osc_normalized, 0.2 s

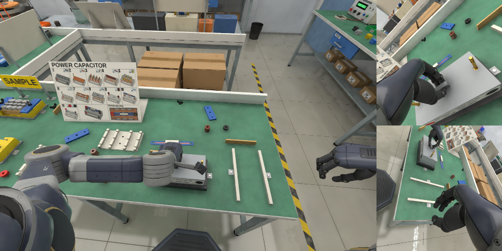R 333 -378 207, 0 0 -100, 42 91 0, 15, tips 15 32 124, 24 62 125, 6 62 125, -10 40 66, -21 39 59. L 379 81 98, 3 0 -100, -100 0 -3, 7, tips 15 -35 124, 23 -57 125, 7 -56 126, -10 -42 56, -22 -41 51. Base. Head 6 50. Camera 109 7 649, 64 7 -77, 11 -99 0

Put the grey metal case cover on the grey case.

[0.000, 0.000, 0.000, 0.000, 0.000, 0.000, 0.68, 0.000, 0.000, 0.000, 0.000, 0.000, 0.000, 0.000, 0.000, 0.000, 0.000, 0.000, 0.000, 0.000, 0.000, 0.000, -0.001, 0.000, 0.005, 0.000, 0.000, 0.000, 1.00, -0.011, 0.129, 0.050, 0.011, -0.061, 0.029, 0.007, -0.064, 0.031, 0.000, 0.000, 0.000, 0.000, 0.000, 0.000, 0.000, 0.000, 0.000, 0.000, 0.000]
